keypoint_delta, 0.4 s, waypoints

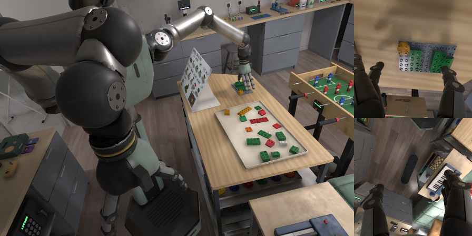R -119 346 215, 0 100 0, 72 0 69, 126, tips 0 -75 145, 23 74 147, 0 74 147, -23 74 147. L 320 767 1294, 0 100 0, -17 0 98, 126, tips 0 74 145, 23 -102 129, 0 -72 147, -23 -102 129. Base. Camera 1631, -11 60 79, 99 17 0

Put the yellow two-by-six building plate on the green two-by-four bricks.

R499500500501500500501500500 L490496453495501467506499528t500485500i500500500m500518500r500500500 B500500500
